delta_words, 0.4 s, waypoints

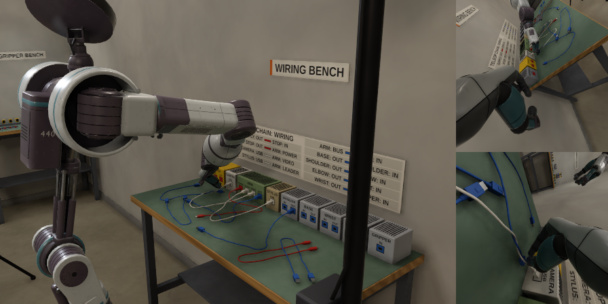R -63 700 1914, 49 76 42, -64 -1 77, 0, tips 22 47 152, 25 68 154, 9 54 92. L -402 533 2236, 24 92 30, -80 1 61, 15, tips 25 -34 133, 26 -83 135, 8 -54 93. Base. Camera 739, 0 27 96, 100 2 0

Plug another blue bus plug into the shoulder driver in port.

R right 8 near 10 open 1t499496501i499504501m500500502 L right 0 open 1t500500500i501500500m501500500
